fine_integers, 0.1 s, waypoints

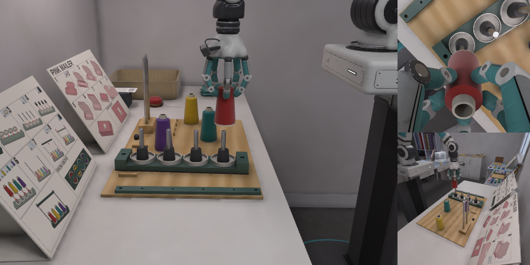R 480 97 231, 0 -1 -100, -2 -100 1, 39, tips 0 -27 146, 26 -8 146, 16 22 146, -16 23 146, -26 -8 146. Base. Camera 562 1058 471, -1 -94 -35, -100 1 1
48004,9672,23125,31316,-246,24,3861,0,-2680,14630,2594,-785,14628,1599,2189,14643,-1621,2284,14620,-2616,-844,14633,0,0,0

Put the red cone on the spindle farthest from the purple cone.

48273,10831,22014,31400,-245,34,2387,0,-1413,14023,812,-275,13818,541,660,13756,-529,764,13795,-747,-280,13720,17,-36,-1
